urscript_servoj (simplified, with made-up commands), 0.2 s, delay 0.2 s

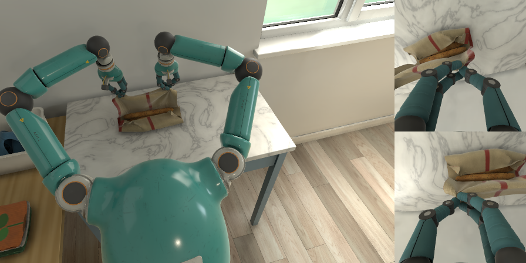R joints 149 62 -81 98 108 -96 -23, 517 -101 1057, 26 1 -96, -2 100 0, 0, tips 0 -9 146, 12 3 145, -12 4 148. L joints 154 63 -88 95 -64 91 135, 513 98 1057, 19 -7 -98, 34 94 0, 0, tips 0 6 145, 12 -5 146, -12 1 146. Torso joints 329. Base. Camera -365 -31 1748, 65 -14 -75, -22 -98 0
right: servoj([2.6083, 1.0890, -1.4104, 1.7060, 1.8841, -1.6769, -0.3940])
right: rq_move(255)
right: set_thumb([0.000, -0.009, 0.146])
right: set_index([0.012, 0.003, 0.145])
right: set_middle([-0.012, 0.004, 0.148])
left: servoj([2.6866, 1.1054, -1.5422, 1.6571, -1.1160, 1.5955, 2.3529])
left: rq_move(255)
left: set_thumb([0.000, 0.006, 0.145])
left: set_index([0.012, -0.005, 0.146])
left: set_middle([-0.012, 0.001, 0.146])
set_torso([0.329])
set_base([0.000, 0.000, 0.0000])

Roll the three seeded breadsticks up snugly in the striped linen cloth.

right: servoj([2.6115, 1.0933, -1.4080, 1.7168, 1.8846, -1.6786, -0.3869])
right: set_thumb([0.000, 0.000, 0.142])
right: set_index([0.012, -0.001, 0.144])
right: set_middle([-0.012, -0.005, 0.144])
left: servoj([2.6906, 1.1102, -1.5397, 1.6667, -1.1156, 1.5950, 2.3555])
left: set_thumb([0.000, -0.001, 0.142])
left: set_index([0.012, 0.000, 0.144])
left: set_middle([-0.012, 0.006, 0.144])
